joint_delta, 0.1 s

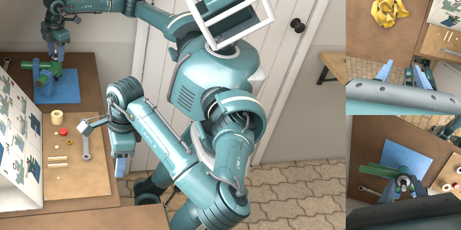R joints 76 64 -70 87 -97 98 166, 483 -411 137, -1 -1 -100, -58 82 0, 44. L joints 111 66 -81 118 111 -110 57, 355 280 294, 0 0 -100, 1 -100 0, 56. Torso joints 422. Base. Camera 496 950 1040, -27 -72 -64, -96 22 16

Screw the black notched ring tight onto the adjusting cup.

R500500500500500500500515 B500500500
